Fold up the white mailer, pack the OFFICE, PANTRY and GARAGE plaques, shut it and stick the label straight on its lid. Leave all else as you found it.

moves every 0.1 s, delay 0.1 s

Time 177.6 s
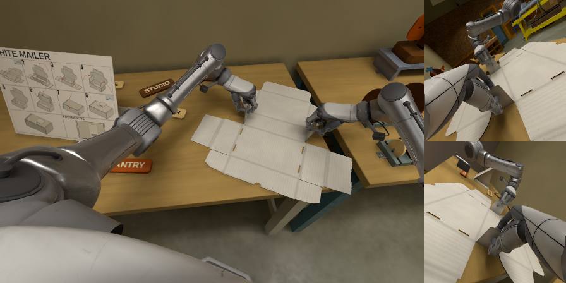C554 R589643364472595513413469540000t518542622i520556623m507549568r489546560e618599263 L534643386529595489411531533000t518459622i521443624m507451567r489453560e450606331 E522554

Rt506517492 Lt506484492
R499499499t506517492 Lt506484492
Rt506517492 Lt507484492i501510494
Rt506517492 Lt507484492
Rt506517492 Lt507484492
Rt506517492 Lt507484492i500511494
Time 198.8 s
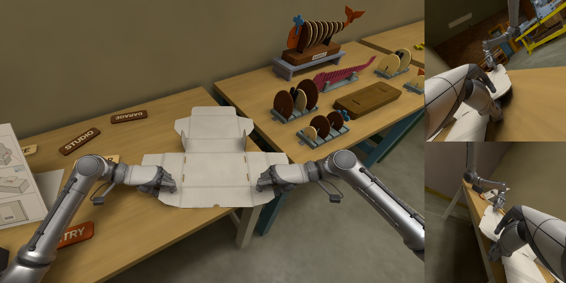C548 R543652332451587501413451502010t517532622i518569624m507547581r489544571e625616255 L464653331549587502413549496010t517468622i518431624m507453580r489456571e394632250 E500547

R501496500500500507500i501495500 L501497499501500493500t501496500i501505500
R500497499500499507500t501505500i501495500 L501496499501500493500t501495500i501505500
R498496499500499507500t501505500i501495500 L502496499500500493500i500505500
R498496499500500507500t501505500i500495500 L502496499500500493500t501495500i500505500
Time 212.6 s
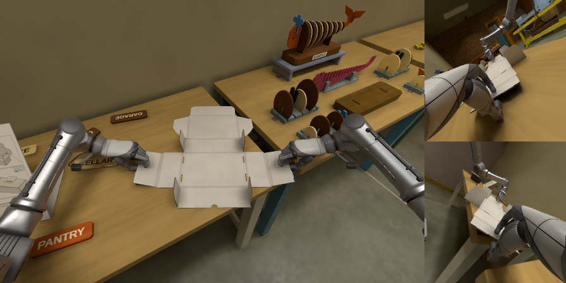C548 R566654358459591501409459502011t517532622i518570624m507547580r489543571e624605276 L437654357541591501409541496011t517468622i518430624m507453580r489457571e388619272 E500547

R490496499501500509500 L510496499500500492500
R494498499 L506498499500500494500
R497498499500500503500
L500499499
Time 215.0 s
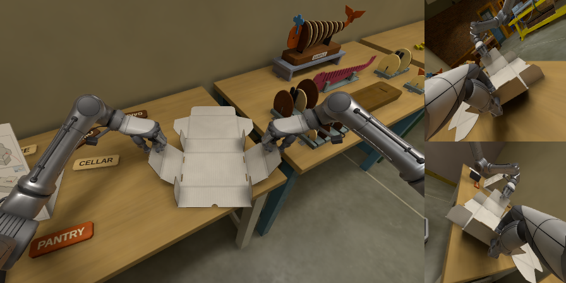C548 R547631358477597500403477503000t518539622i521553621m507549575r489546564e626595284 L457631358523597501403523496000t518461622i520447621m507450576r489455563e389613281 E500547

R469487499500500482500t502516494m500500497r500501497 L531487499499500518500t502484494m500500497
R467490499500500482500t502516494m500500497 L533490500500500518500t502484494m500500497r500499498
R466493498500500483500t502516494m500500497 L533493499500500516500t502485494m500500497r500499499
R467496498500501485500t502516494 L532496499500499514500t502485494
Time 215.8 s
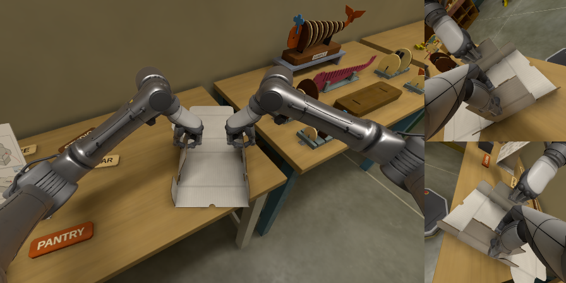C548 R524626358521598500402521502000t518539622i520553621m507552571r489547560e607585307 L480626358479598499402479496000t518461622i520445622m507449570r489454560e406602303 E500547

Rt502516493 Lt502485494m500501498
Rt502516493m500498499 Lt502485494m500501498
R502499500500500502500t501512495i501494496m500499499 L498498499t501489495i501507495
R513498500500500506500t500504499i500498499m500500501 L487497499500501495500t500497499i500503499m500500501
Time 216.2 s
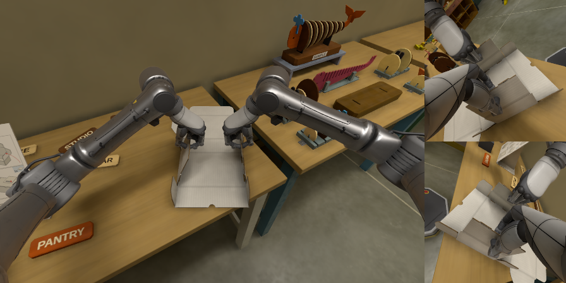C548 R523626358521598500402521503000t518539622i520553622m507550569r489547560e606585308 L481626357479598499402479495000t518460622i520445622m507451568r489454560e407602304 E500547

R526497499500500510500t500499500i501500500 L474497499500501490500t500501500i500501500
R535498499500500513500i500501500 L465498498500500486500t500501500i501500500e473512475
R539501499500500516500t500499500m500500501 L461501498501500484500t500501500i500499499
R540505499500500518500i500501499 L460506499501500482500t500501500
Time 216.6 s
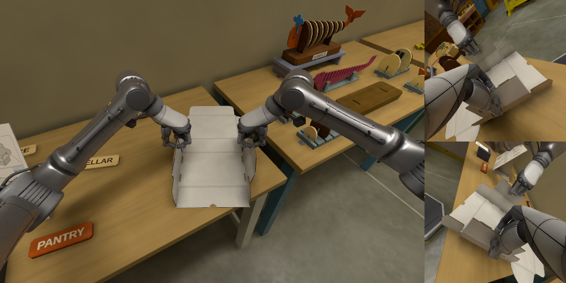C548 R534626358506600500400506502000t517537622i520555622m507551570r489547560e615586301 L470626357494600500400494496000t518462622i520444623m507450569r489454560e399604298 E500547

R539509499500500518500t500497499i500503499 L461509499500500482500t499503500i499497500
R537507500500501516500t499494499i499509500m500499503r500499503 L463507499500500484500t499507500i499491501m500501503r500501503
R534501500500501512500t499492500i498512502r500497506 L466501499500500488500t499507500i499489501m500500504r500501506
R528487499t499495500i498510502m500497505r501497507 L472487499t499504500m500502507r500501506
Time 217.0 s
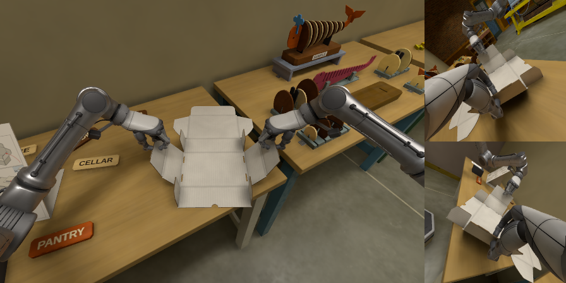C548 R549629358481598501402481503007t517533622i520561622m507550572r489546562e627591287 L455629357519598501402519496006t517466622i519437623m507451571r489454562e388610284 E500547

R519475501500499500500t500499500m500499504r501498507 L481475498500500500500t500501500i499495501m500501506r500501506
R497478512501500496500t500502500r500500505 L507478490502500503500t500499500m500501505r500502505
R476488524503500494500m500500502 L531488482503499503500m500501503
R465494531504500493500i500501500m500500502 L544495478503499503500m500500502e515513502
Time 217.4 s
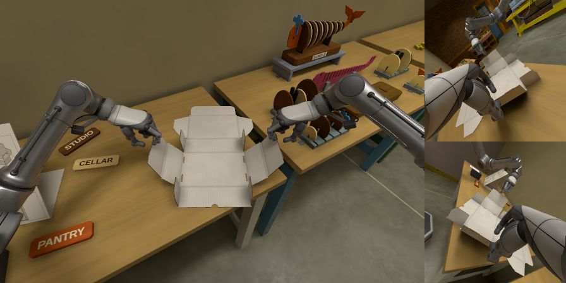C548 R553621362481598502402481503012t516531622i518569623m507549576r489544570e629587286 L452621355519598503402519496011t517469622i518430624m507453578r489456570e383607283 E500547

R464497532504501493500 L546496477503500503500m500500501r500500501e519513504
R466504533505501494500m500500502 L547498477504500503500
R470511533505501494500 L547499478505500503500
R475519533505501493500m500499501 L547503480504500503500
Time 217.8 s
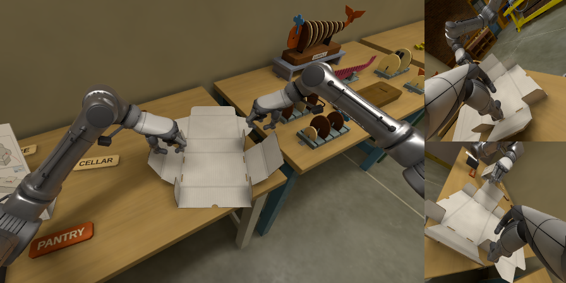C548 R539622377490599507401490502011t517532622i518570623m507548579r489544571e616586300 L472620346514599508401515496011t517468622i518430624m507453580r489457571e390612283 E500547

R480524531505500493500m500499501 L547506481504500503500
R485522525505500495500 L547508482504499503500e533515507
R490516517504501496500 L547509483504499503500e535515506
R495508508 L548509482505500503500e536513506
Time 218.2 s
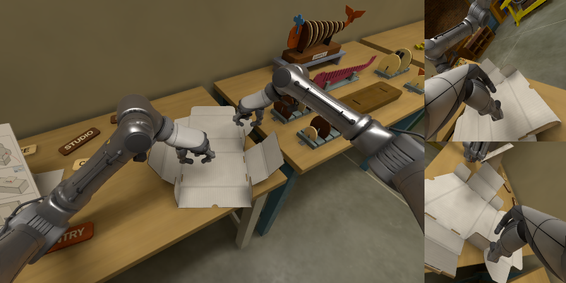C548 R532631389498599512400498502011t517532622i518570623m507547580r489544571e603587309 L492623339509599514401510496011t517468622i518430624m507453580r489457571e401617286 E500547

R498502502 L548510482505500503500e536512505
L547510483504500503500e537511504
L546510484504500503500
L546510484504500503500
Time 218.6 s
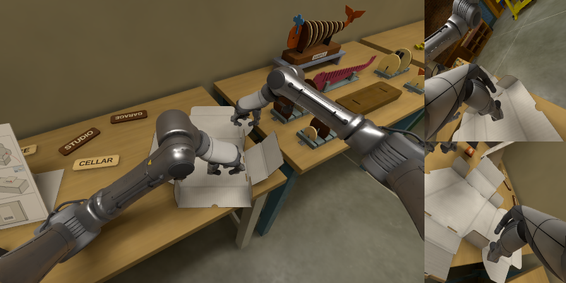C548 R531633391500599514400499503011t517532622i518570623m507547580r489544571e600587311 L512628332504598520400505496011t517468622i518430624m507453580r489457571e417623289 E500547

L545510483504499502500
L537508486504499502500e526500505
L526506489503500501500e513493511
L512503494e503494509
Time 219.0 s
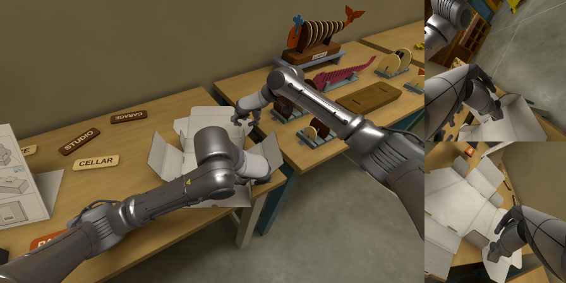C548 R531633391500599514400499503011t517532622i518570623m507547580r489544571e599587311 L529632327499597525400501495011t517468622i518430624m507453580r489457571e431625290 E500547

hold
L499499499
hold
hold
hold
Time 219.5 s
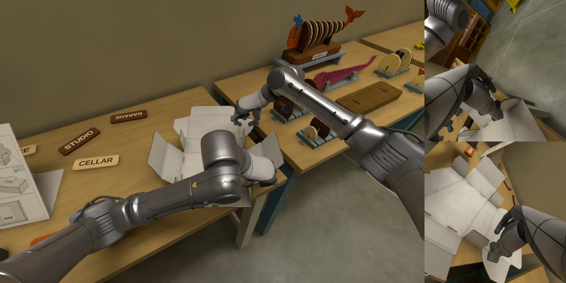C548 R531633391500599514400499503011t517532622i518570623m507547580r489544571e600587311 L531632326500597525400501496011t517468622i518430624m507453580r489457571e433623292 E500547

R500506499 L498506500
R500513499 L497513500
R500522499 L497522500
R500526499 L498527499
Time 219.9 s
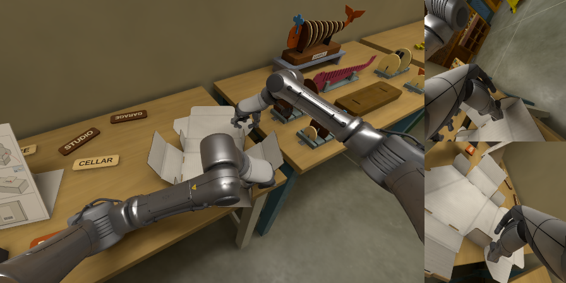C548 R531637391500599514400499503011t517532622i518570623m507547580r489544571e599588310 L531636326500597525400501496011t517468622i518430624m507453580r489457571e432624291 E500547

R499524499 L498525499
R499518499 L499518499
R499508499 L499509499
L499502499
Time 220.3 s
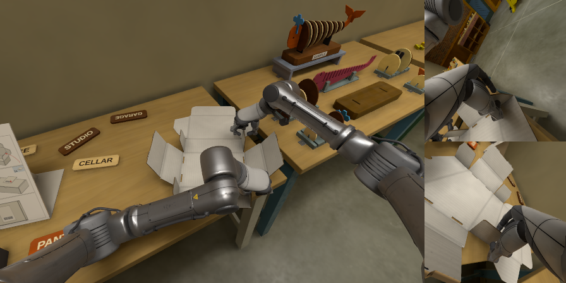C548 R532646391500599514400499503011t517532622i518570623m507547580r489544571e597593309 L531646326500597525400501496011t517468622i518430624m507453580r489457571e430627287 E500547

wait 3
R500499499
Rt500503500i500497500 Lt500497500i500504500
Rt501504500i500496500 Lt501495500i500505500
Rt501505500i500496500 Lt501495500i501506500
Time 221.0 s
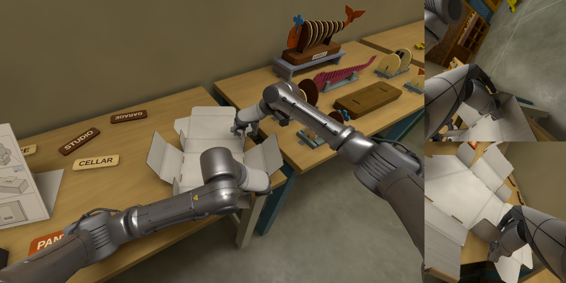C548 R532646391500599514400499503009t517533622i518568623m507547580r489544571e597593309 L531646326500597525400501496008t517467622i518432624m507453580r489457571e429627286 E500547

Rt501505500i501495500 Lt501495500i501506500
Rt501504500i501495500 Lt501495500i501506500
Rt501504500i501495500 Lt500501500i500506500
Rt501504500i500495500 Lt500501500i500506500
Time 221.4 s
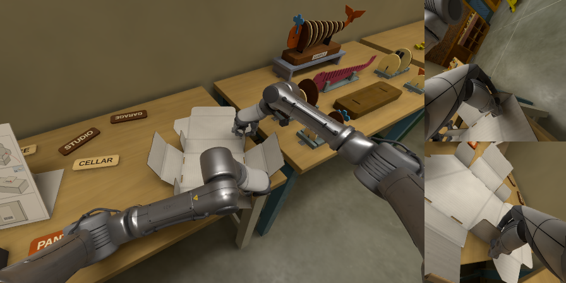C548 R532646391500599514400499503000t518539622i519563624m507547580r489544571e597593309 L531646326500597525400501496000t518461623i519439624m507453580r489457571e429627286 E500547

Rt501504500i500495500 Lt500496499i500503498
Rt500504500i500495500 Lt501486495i502510493m500500498r500500498
Rt500501500i500499500 Lt503476490i504518487m500500496r500500497
Rt501510496i502490494m500500499r500500499 Lt503472486i505523483r500500497
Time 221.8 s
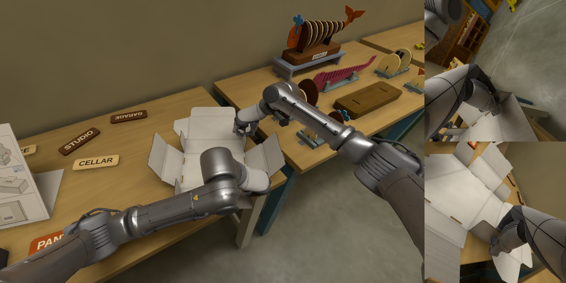C548 R532646391500599514400499503000t518542623i519558624m507547580r489544571e597593309 L531646326500597525400501496000t518459622i520444622m507453579r489457570e429627286 E500547

Rt502520490i504481487m500500496r500500497 Lt503473486m500500497r500500497
Rt503527485i506475481 Lt503473486m500500497r500500497
Rt503526486i506476482m500500497r500500497 Lt503474486m500500497r500500497
Rt503526486i505475482m500500497r500500497 Lt503474486m500500497r500499497
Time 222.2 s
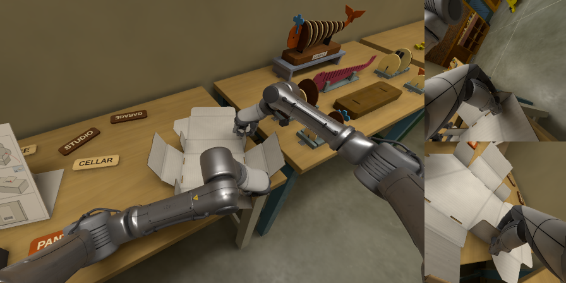C548 R532646391500599514400499503000t519544622i520557623m507547576r489544568e597593309 L531646326500597525400501496000t518458622i520444622m507451576r489456566e429627286 E500547

Rt503526486m500500497r500500497 Lt503474486m500500497r500499497
Rt503526486m500500497r500501497 Lt503473487m500500497r500499497
Rt503526486m500500497r500501497 Lt503473487m500500497r500499497
Rt503526486m500500497r500501497 Lt503474486m500500497r500499498
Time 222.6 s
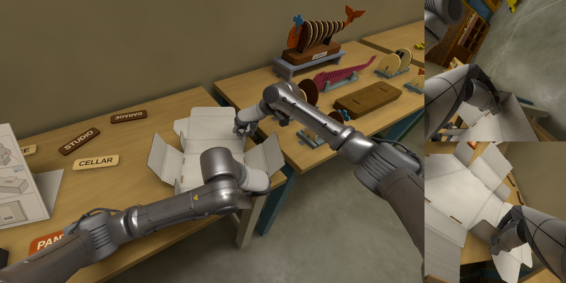C548 R532646391500599514400499503000t519544622i520558623m507547573r489545564e597593309 L531646326500597525400501496000t518458622i520444622m507450573r489455562e429627286 E500547

Rt503526486m500500497r500501497 Lt503474486i505523483r500499499
R499497497t503526486m500501497 L500497500501500501500t503474486m500501498r500499499
R498494494501500500500t503526485r500501499 L501495503503500501500t503474486m500501498
R498491490502500500500t503526485 L502492507505500500500t503474486
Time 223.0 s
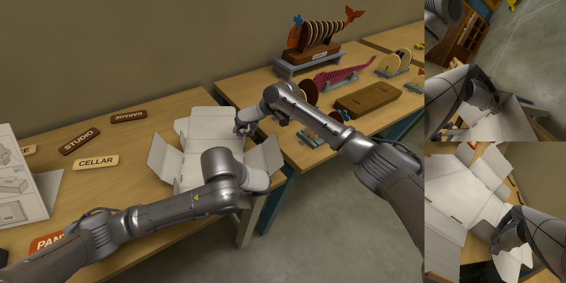C548 R531646391500599514400499503000t519544622i520558623m507548569r489546561e597593309 L531645326500596526400501496000t518457622i520444623m507450570r489454560e430627287 E500547

R499490486503499500500t503526485 L501490510507500500500t503474486m500501498
R500490483503499500500t503526485e515499492 L499489514509500500500t503474486
R499491480503500500500t503526485 L499490517510500500500t503474486
R499493478503500500500t503526485 L499493519510500500500t503474486
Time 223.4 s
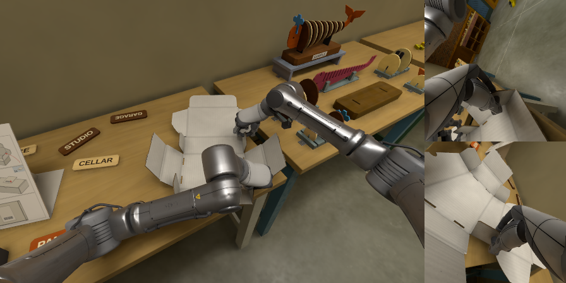C548 R531642386500598519400499503000t519544622i520558624m507548568r489546561e602593306 L531642331500593536400501496000t518457622i520444623m507451568r489454560e430626289 E500547

R499495476503500500500t503526485 L498495520510500500500t503474486
R499496477503500500500t503526485 L498498520510500500500t503474486
R500497476503500500500t503526485 L498500520510500500500t503474486
R499499477503499500500t503526485 L498503520510500500500t503474486
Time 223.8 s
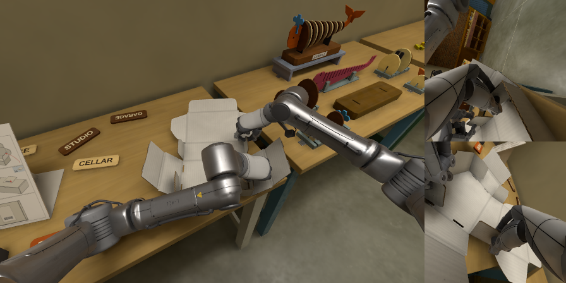C548 R531640378500597524400499503000t519544622i520558624m507548568r489546561e609595300 L532640340500588548400502496000t518457622i520444623m507451568r489454560e430624290 E500547

R499502478503499500500t503526485 L498505520510500500500t503474486
R498506479502500500500t503526485 L498507517509500500500t503474486
R499509482502500500500t503526485 L498508514508500500500t503474486i505523484
R500512486t503525486i506474481 L498507511506500500500t503474486
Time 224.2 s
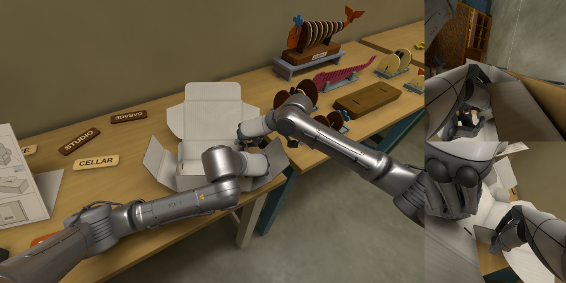C548 R531640371500596529400499503000t519544621i520558624m507548568r489546561e614598294 L531642347500581558400502497000t518458622i520444622m507451568r489454560e429625290 E500547

Rt503525487 L498505508t503474486
R500508498t503525486 L499502504t503474486
Rt503526486 Lt503474486
Rt503526486 Lt503474486
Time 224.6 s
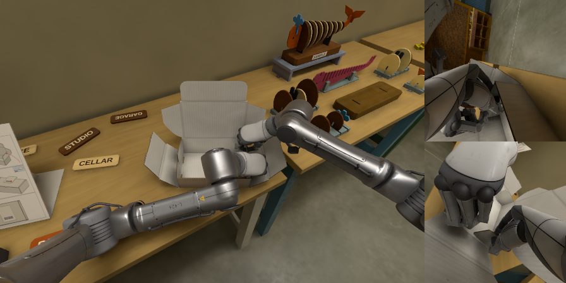C548 R531642369499595530400499503000t519544621i519558623m507548568r489546561e615600292 L531644350500579561400502497000t518457622i520444623m507451568r489454560e429625289 E500547

Rt503526486 Lt502478488i504520486
R499505496503500500500t503526486 Lt501490496i502509495
R499508495508500500500t503526486 L499499500t500501500i500500501
R500509493512500499500t503526486 L499495496498500500500i500499500
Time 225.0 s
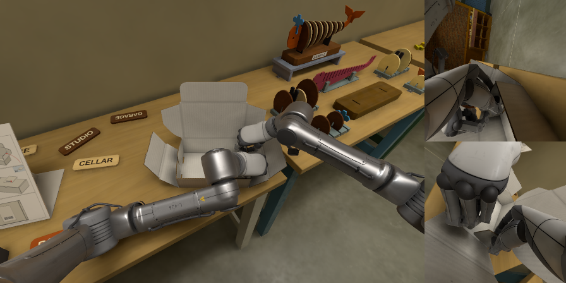C548 R531643368499594533400498502000t519544622i519558623m507548568r489546561e616600291 L531643350500579562400502497000t518458622i521444623m507451568r489454560e429625289 E500547

R500509493513500499500t503526486 L500491490495500500500t500501500i499499500
R500508494513500500500t503526486 L500490485491500500500i499499500
R500507495513500500500t503526486 L500491482489500500500t500502500i499498500
R500506496509500500500t503526486 L499494480488500500500t499506500i499492500m500500502r500501502
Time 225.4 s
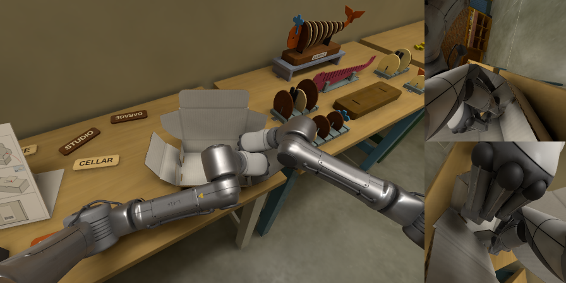C548 R531644367499586551400498502000t519544622i519558623m507548568r489546561e618606283 L531641345500584554400502497000t518460622i520442623m507451568r489454560e429624291 E500547

Rt503526486 L499496480488500500500t498510500i498489500m500502504r500501506
Rt503526486 L499481486490500500500t499507500i499491500m500502508r500501506
R499505499500500499500t503526486 L498462494494500500500m500502508r500501506
Rt503526486 L486459500496500500500m500500507r500501505e498485517
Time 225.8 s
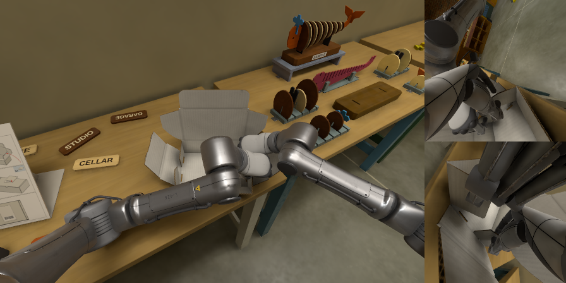C548 R531644367499583556400497502000t519544622i519558623m507548568r489546561e618609280 L531635338500591541400502496010t517468622i518431623m507453574r489455566e430623293 E500547

Rt503526486 L470469502496500500500r500501504
Rt503526486 L457483503495500500500
Rt503526486 L449494503496499500500m500500501
Rt503526486 L446500503496499500500r500500501
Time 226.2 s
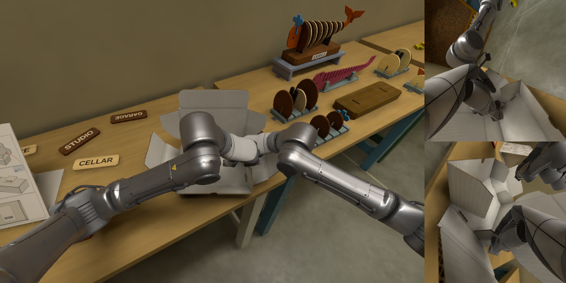C548 R531644367499583556400498502000t519544622i519558623m507548568r489546561e618609280 L518624339500593536400502496011t517469622i518430623m507453579r489456570e423618297 E500547

Rt503526486 L446501503496500501500
Rt503526486 L447502503496500501500e456492484
Rt503526486 L447502503496500500500e457492481
Rt503526486 L447501503496500500500e458489481
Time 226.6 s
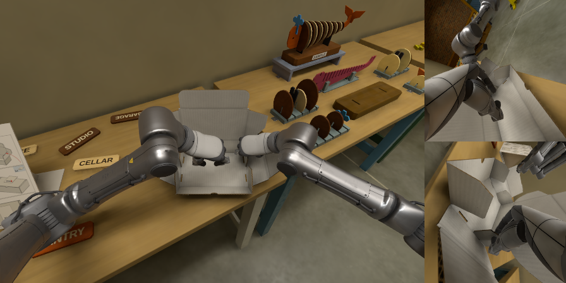C548 R531644367499583556400498502000t519544622i519558623m507548568r489546561e618609279 L496625339500595531400501496011t517469622i518430623m507453580r489456571e404615291 E500547

Rt503526486 L447501503496500501500e459486481
Rt503526486 L456501502497500501500
Rt503526486 L468501501498500500500
Rt503526486 L482500501
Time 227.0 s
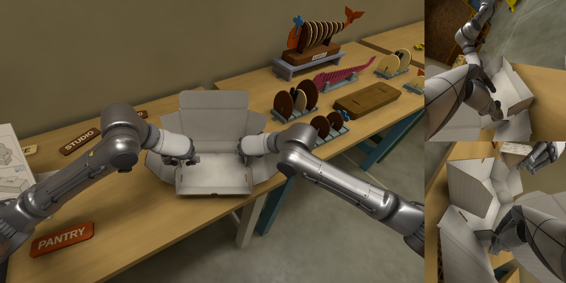C548 R532644367499583556400498502000t519544622i519558623m507548568r489546561e618609279 L476626340500596527400501496011t517469622i518430623m507453580r489456571e387611283 E500547

Rt503526486
Rt503526486
Rt503526486
Rt503526486
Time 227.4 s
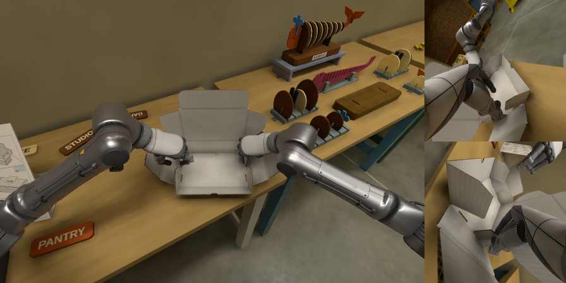C548 R531644367499583556400498502000t519544622i519558623m507548568r489546561e618609279 L473626341500597526400501496011t517469622i518430623m507453580r489456571e383609281 E500547

Rt503526486
Rt503526486 L499501499
Rt503526486 L498506500
Rt503526486 L498512501
Rt503526486 L497518502
Rt503526486 L497522502
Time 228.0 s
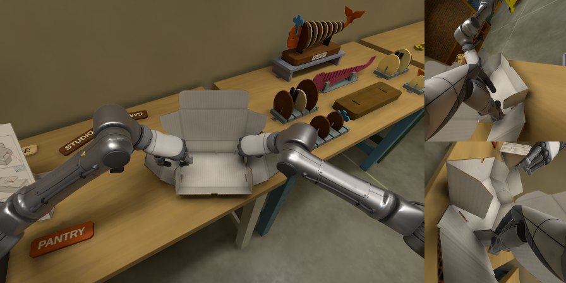C548 R531644367499583556400498502000t519544622i519558623m507548568r489546561e618609279 L472628341500597526400501496011t517469622i518430623m507453580r489456571e383610280 E500547

Rt503526486 L497523501
Rt503526486 L499521500
Rt503526486 L500517499
Rt503526486 L500511499
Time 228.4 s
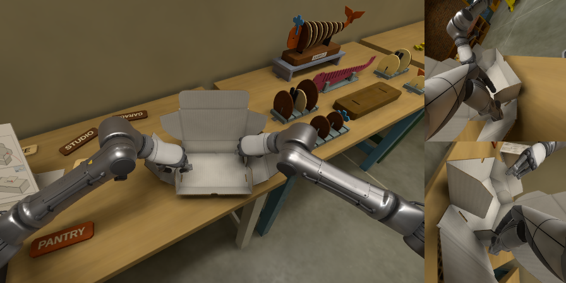C548 R531644367499583556400498502000t519544622i519558623m507548568r489546561e618609279 L471638342500597526400501496011t517469622i518430623m507453580r489456571e384613276 E500547

Rt503526486
Rt503526486
Rt503526486
Rt503526486
Rt503526486 Lt500498500i500502500
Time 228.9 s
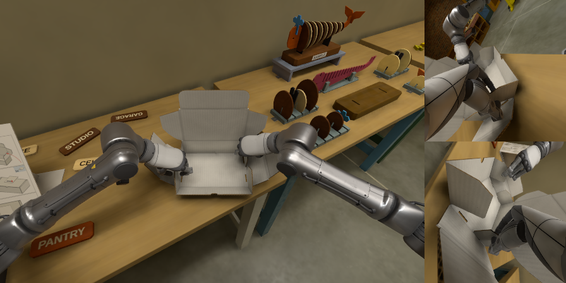C548 R531644367499583556400498502000t519544622i519558623m507548568r489546561e618609280 L471641342500597526400501496011t517469622i518430623m507453580r489456571e384614274 E500547

Rt502526486 Lt501496500i500504500
Rt502526486 Lt501496500
Rt502526486 Lt501496500i501504500
Rt502526486 Lt501496500i501504500
Rt502526486 Lt500496500i500504500
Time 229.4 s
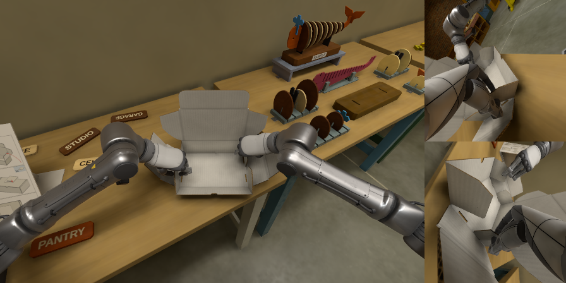C548 R531644367499583556400498502000t519544622i519558623m507548568r489546561e618609280 L471641342500597526400501496004t517464622i519435623m507453580r489456571e384614274 E500547

Rt502526486 Lt501496500i500504500
Rt502526486 Lt501496500i500504500
Rt502526486 Lt501496500i501504500
Rt502526486 Lt501496500i501505500
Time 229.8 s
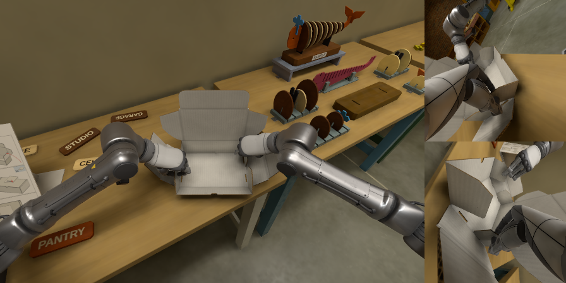C548 R531644367499583556400498502000t519544622i519558623m507548568r489546561e618609280 L471641342500597526400501496000t518459622i519439624m507453580r489456571e384614274 E500547

Rt502526486 Lt501496500
Rt502526486 Lt501493497i501507496m500500499r500500499
Rt502526486 Lt502483492i503516489m500500497r500500497
Rt502526486 Lt503474485i505524481m500500496
Rt502526486 Lt503474486i505524483r500500497
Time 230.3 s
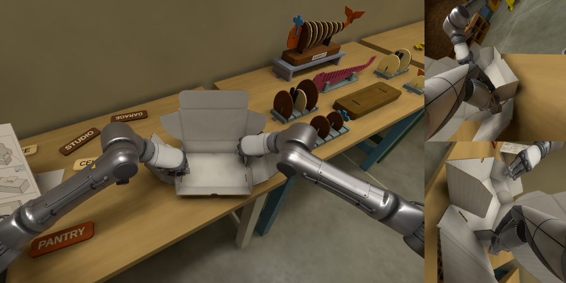C548 R531644367499583556400498502000t519544622i519558623m507548568r489546561e618609280 L471641342500597526400501496000t519456622i520442623m507453578r489456570e384614274 E500547

Rt502526486 Lt503474486m500500497r500500497
Rt502526486 Lt503474486m500500497r500500497
Rt502526486 Lt503474485m500500497r500500497
Rt502526486 Lt503474485i505525482m500500497r500499497
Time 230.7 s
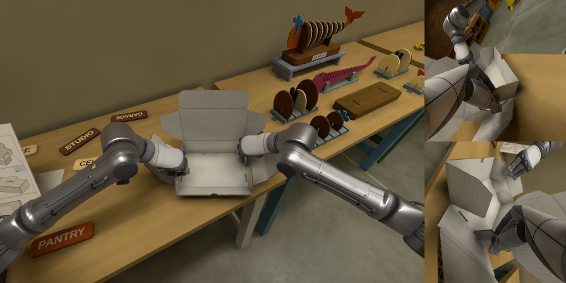C548 R531644367499583556400498502000t519544622i519558623m507548568r489546561e618609280 L471641342500597526400501496000t519456622i520442623m507453574r489456566e384614274 E500547

Rt502526486 Lt503474485m500500497r500499497
Rt502526486 L501500500499500500500t503474485m500500497r500499497
Rt502526486 L503501502497500500500t503474485m500499497
Rt502526486 L504502506495500500500t503474485r500499498
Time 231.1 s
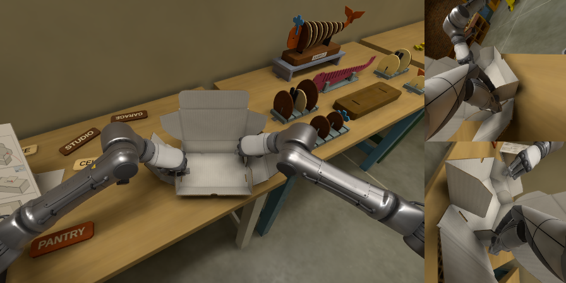C548 R531644367499583556400498502000t519544622i519558623m507548568r489546561e618609280 L471641342500597526400501496000t519456622i520442623m507453570r489455562e384614274 E500547

Rt502526486 L503505511494500500500t503474485m500499499r500498499
Rt502526486 L501508515493500500500t503474486m500499499
Rt502526486 L500511517493500500500t503474486
Rt502525486 L499514517493500500500t503474486
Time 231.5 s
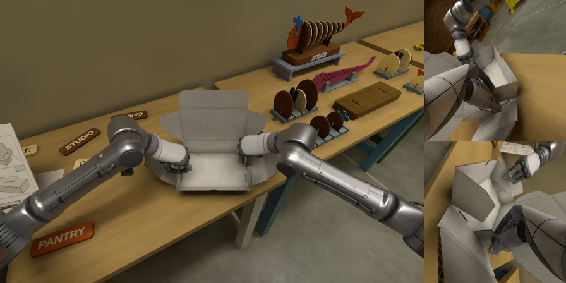C548 R531644367499583556400498502000t519544622i519558623m507548568r489546561e618609280 L473642346500598517400501496000t519456622i520442623m507452568r489453560e387613280 E500547

Rt502526486 L499516515493500500500t503474486i505524483
Rt502526486 L499516512494500500500t503474486e512502510
Rt502526486 L499514509496500500500t503474486
Rt502526486 L499511505t503474486
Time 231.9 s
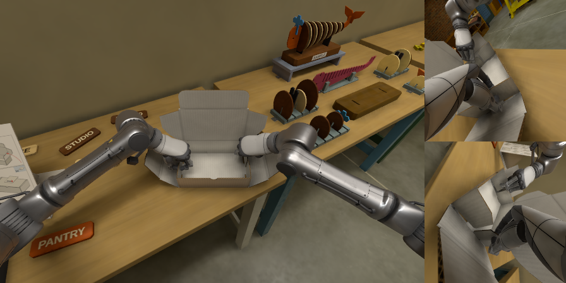C548 R531644367499583556400498502000t519544621i519558623m507548568r489546561e618609280 L472648352500600507400501496000t519456622i520442623m507451568r489453560e391611286 E500547

Rt502526486 L499507502500500501500t503474485
Rt502526486 Lt503474485
Rt502525486 Lt503474486
Rt502525486 L499504500500500500500t503474486
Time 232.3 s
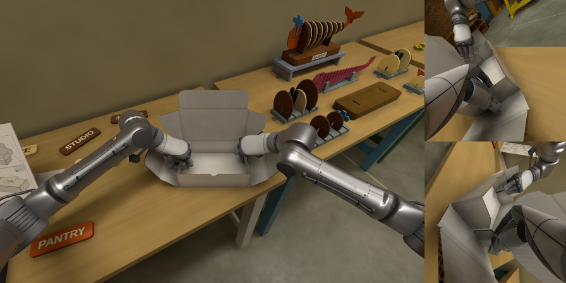C548 R531644367499583556400498502000t519544622i519558623m507548568r489546561e618609280 L472649354500600505400500496000t519456621i520442623m507451568r489453560e392611287 E500547

Rt502526486 Lt503473486
Rt502526486 Lt503473486
R501506499503500500500t502526486 Lt503473486
R501506498510501500500t502525486 Lt503473486
